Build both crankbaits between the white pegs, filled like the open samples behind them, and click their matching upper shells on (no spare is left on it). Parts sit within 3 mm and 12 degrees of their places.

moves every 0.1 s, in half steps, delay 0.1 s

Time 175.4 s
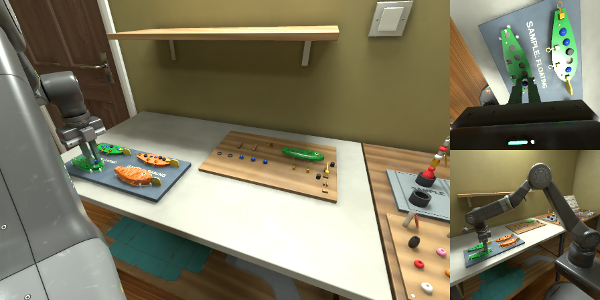C532 R395599392500600500558500582010e429498317

R501504498
hold
hold
hold
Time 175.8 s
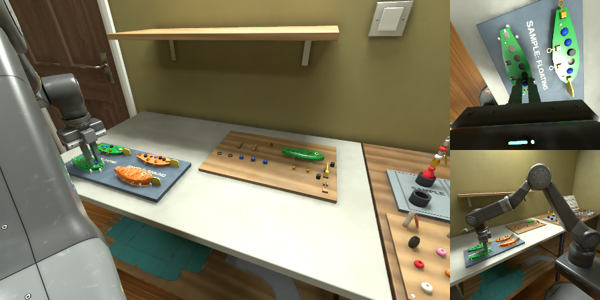C532 R395600392500600500558500582010e429498317

R501498498500500500506
hold
hold
hold
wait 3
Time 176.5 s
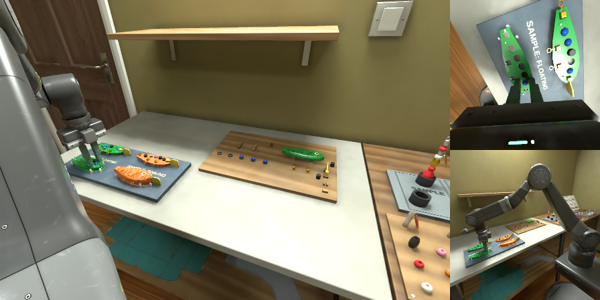C532 R395600392500600500558500582016e429498317

hold
R501492498
R507482497500500500507
R526474495
R552470492
R586476487
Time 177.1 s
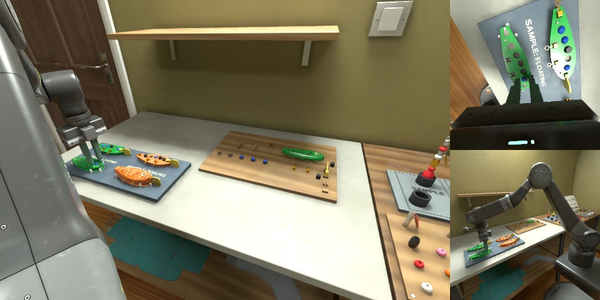C532 R399596391500600500558500582023e433494315

R614486483500498500500
R629494481500496500500
R631496482501494498500
R632498481501494498500
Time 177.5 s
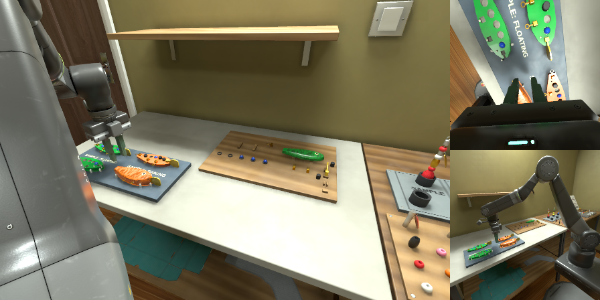C532 R424593388500600500556500583023e446487310

R632498481500494500500
R632498481
R632500481499496497500
R632500481499494497500
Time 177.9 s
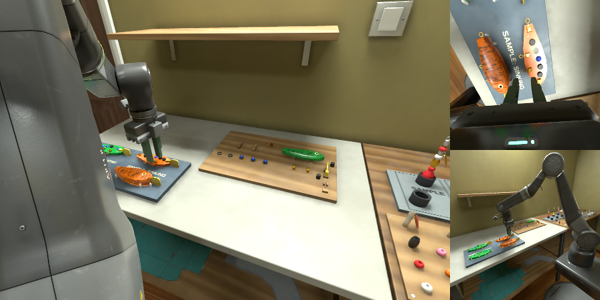C532 R453593384499600500553500585023e459482307

R634498482500494500500
R634498482500494500500
R632498481501494498500
R632500481499494497500
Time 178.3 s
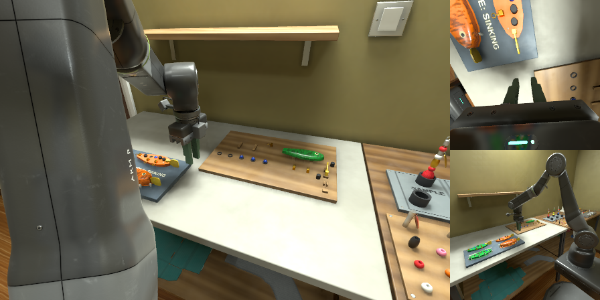C532 R482593380499600500549500587023e471481306

R634500482499494497500
R633500483501496498500
R631498482500496500500
R631498482500494500500
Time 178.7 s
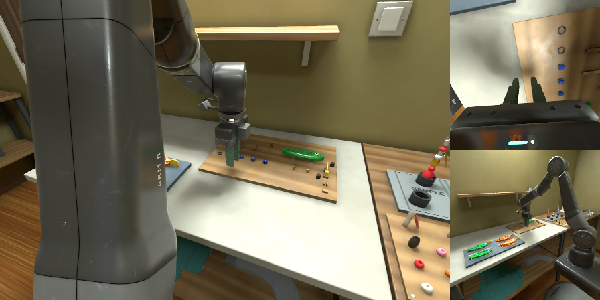C532 R511593377500600500545500589023e483482307

R633500483499494497500
R634500482499494497500
R631500482
R624504482501498498500
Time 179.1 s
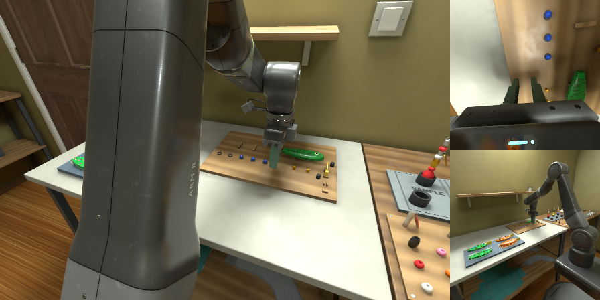C532 R541594373500600500541500591023e496486310

R611508484501498498500
R583512488
R555516491
R526514495
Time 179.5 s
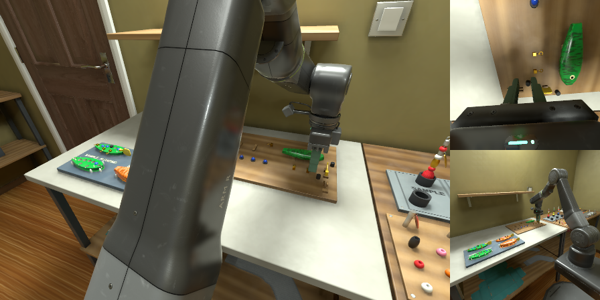C532 R562596370500600500540500592023e507492312

R508510498
hold
hold
hold
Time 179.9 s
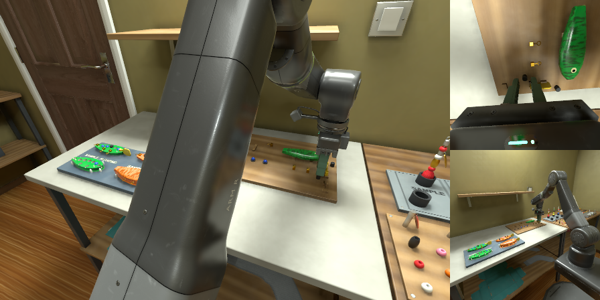C532 R565598370500600500540500592023e508492313

hold
hold
R496498500
hold
hold
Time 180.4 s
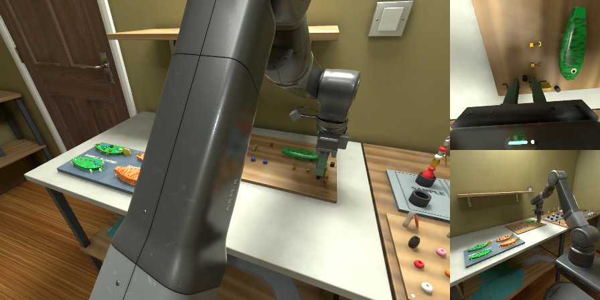C532 R564598370500600500540500592023e508492313

hold
R501508498
R501516498
R499516497
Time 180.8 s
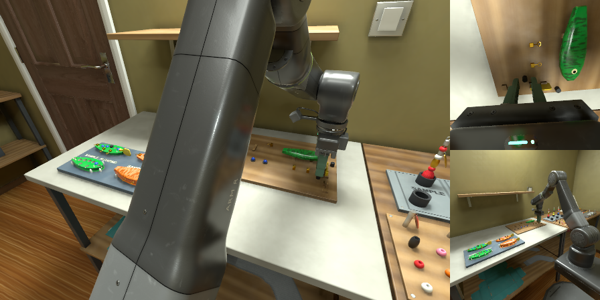C532 R565600370500600500540500592023e508493314

R498512499
R498510499
R498506499
R498502499
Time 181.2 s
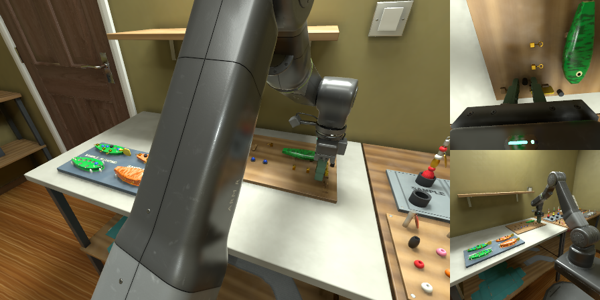C532 R565603370500600500540500591023e509494315

hold
R498498499500498500484
hold
R498498499500500500500
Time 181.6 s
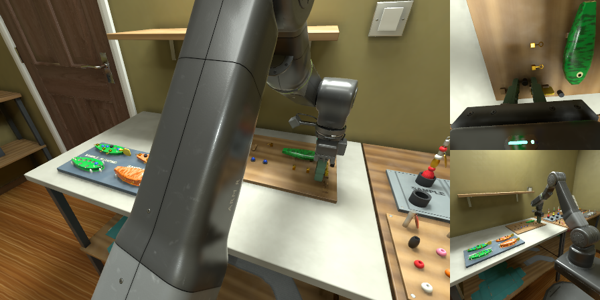C532 R565603370500600500540500592011e509494315

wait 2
R498498499500500500497
R498498499500500500497
R498500499500500500497
R499500497500500500497
hold
R498498499500500500497
R498498499500500500497
R500498500500500500497
R501498498500500500497
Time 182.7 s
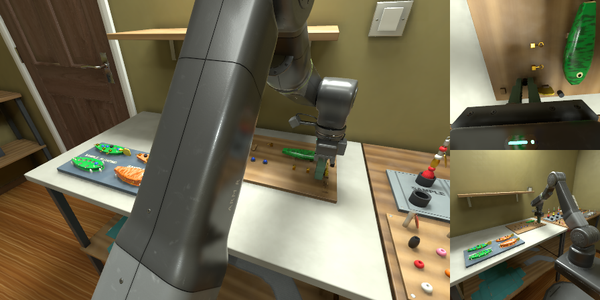C532 R565603370500600500540500592010e509494315

R498500499501500498497
R498500499501500498497
hold
R498492499500500500497
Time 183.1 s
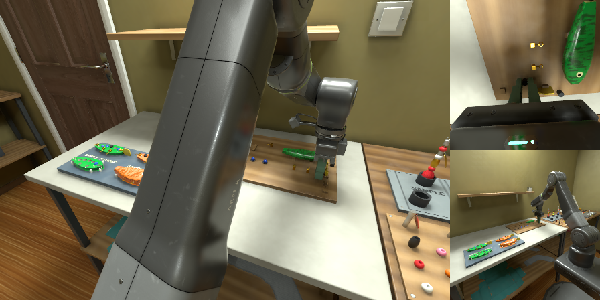C532 R565603370500600500540499592010e509494315

R498482499
R498472499500500500497
R498470499500500500497
R486468500500500500497
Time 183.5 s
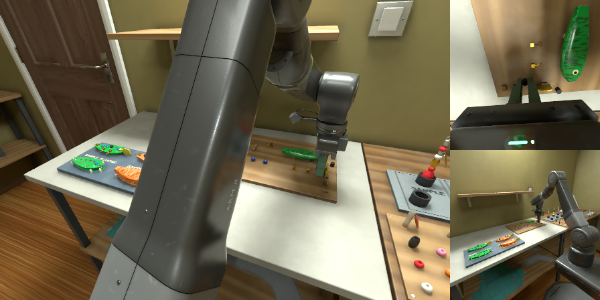C532 R565598370500600500540499592010e508492313

R465468504500500500497
R434472508500500500497
R403480513500500500497
R382488516500500500497
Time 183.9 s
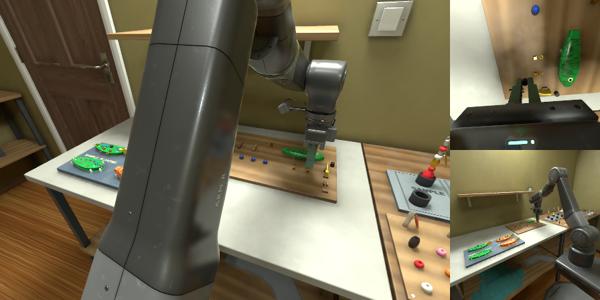C532 R551592372500600500540500592010e499487310

R374494518500500500497
R372498517499500502497
R374498518499500502497
R374498518500500500497
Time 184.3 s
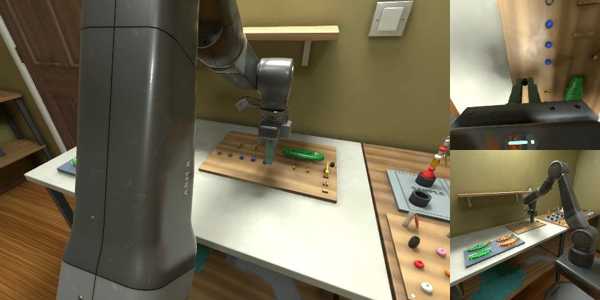C532 R523592376500600500540500592010e486483307

R372498517502500501497
R372498517502500501497
R371498519500500500497
R372498517499500502497
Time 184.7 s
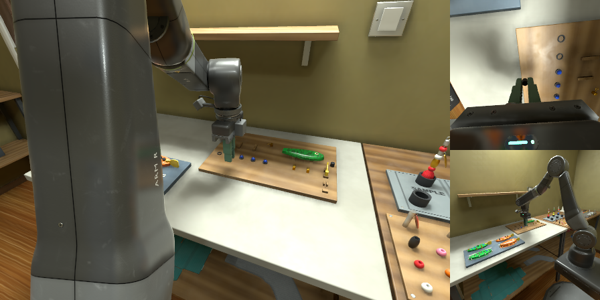C532 R495592380501600500540499592010e474481306

R374498518501500503497
R374498518502500501497
R374498518502500501497
R374498518499500502497
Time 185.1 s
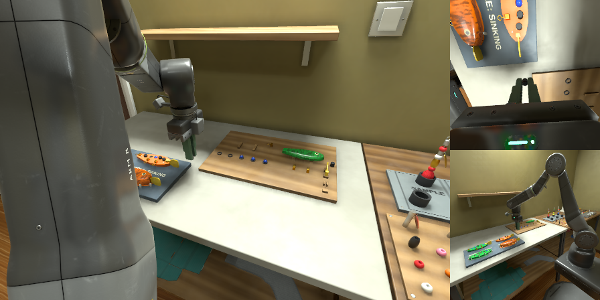C532 R466591384501600500540499592010e463482307

R374498518499500502497
R374498518
R374496518502500501497
R374496518502500501497
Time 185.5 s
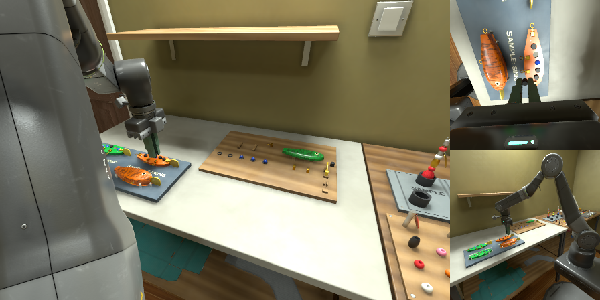C532 R438591389501600500540499592010e451485310

R374498518501500503497
R374498518501500503497
R375498516499500502497
R380500515500500500497
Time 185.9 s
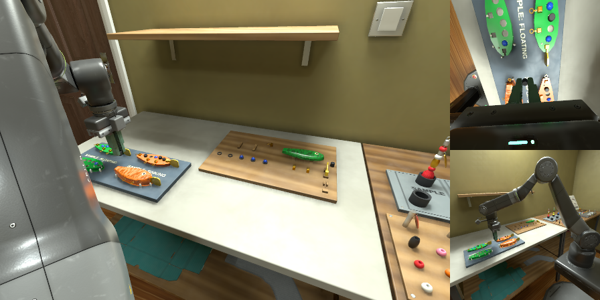C532 R410591393501600500540500592010e438492314

R387506515502500501497
R407510513501500503497
R435514509501500503497
R465514504500500500497
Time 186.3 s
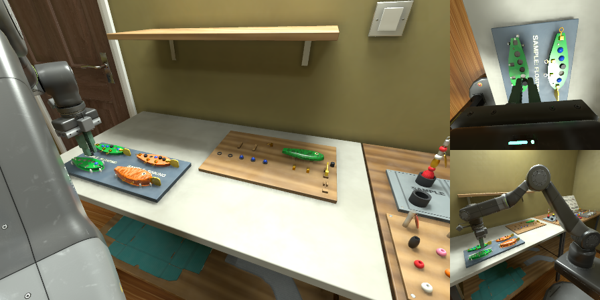C532 R389594396500600500540500592010e427500318

R486510500500500500497
R498506499502500501497
R503502499502500501497
R501498498500498500497
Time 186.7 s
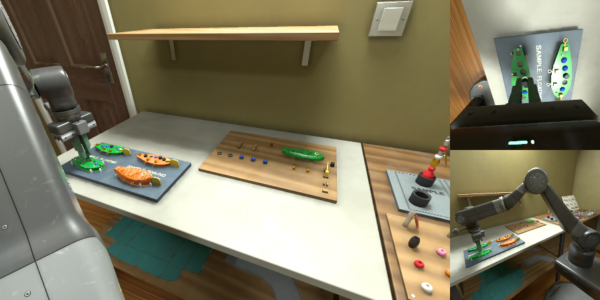C532 R387595396500600500540499592010e425502319

R501498498500498500497
R502498497500500500497
R502500497500502500497
R501506498500500500497
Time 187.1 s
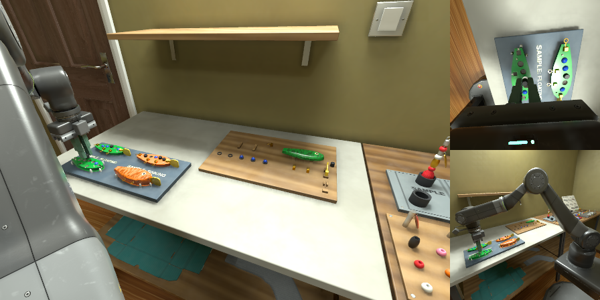C532 R387596396501600500540500592010e425502319

R501510498500500500497
R501510498500500500497
R501508498502500501497
R501506498502500501497
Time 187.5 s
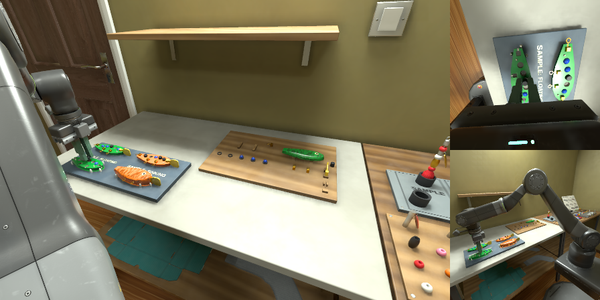C532 R387598396501600500540499592010e425502319

R501504498
hold
hold
R501502498498500499497
R503500499498500499497
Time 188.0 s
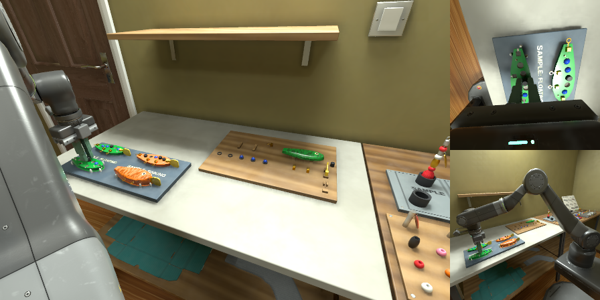C532 R387598396501600500540499592010e425503320

R504500498500500500497
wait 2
R501498498
R500500500
hold
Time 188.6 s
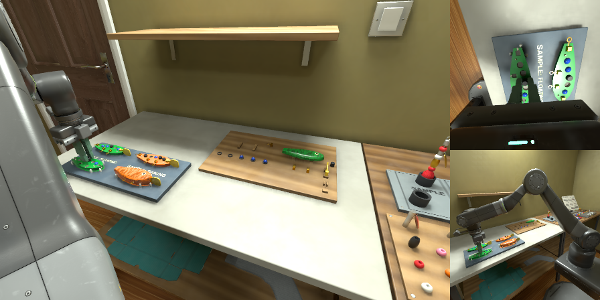C532 R387599396501600500540499592010e425503320

R501500498
hold
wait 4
R502498497500500500497
R504498498500500500497
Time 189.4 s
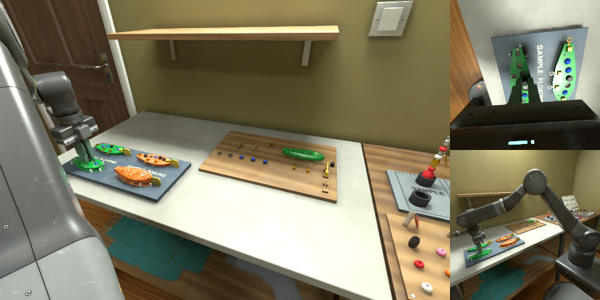C532 R387599396501600500540500592010e425503320

R504498498500500500497
R501498498500500500497
R501498498500500500497
R501498498500500500497
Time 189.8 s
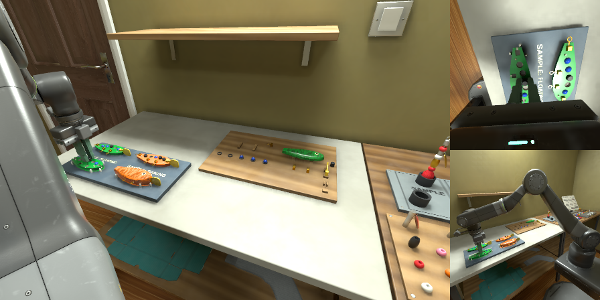C532 R387599396501600500540500592010e425503320

R501498498502500501497
R501498498502500501497
R502498497500500500497
R501498498500500500497
R501498498500500500497
